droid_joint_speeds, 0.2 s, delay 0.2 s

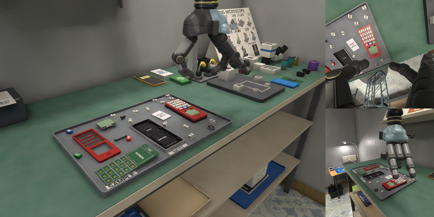R joints 58 64 -1 105 -6 11 86, 365 -523 135, -3 -3 -100, -75 -67 4, 52, tips 0 -40 165, 30 119 162, 0 35 162, -30 119 162. Torso joints 851. Camera 170 102 345, 41 -80 -44, -89 -46 0

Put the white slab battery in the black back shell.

[-0.02, 0.17, 0.09, -0.16, -0.48, -0.03, -0.04, 0.67, 0.000, 0.000, 0.000, 0.000, -0.011, 0.009, 0.000, 0.000, 0.000, 0.000, -0.011, 0.009, -0.009]
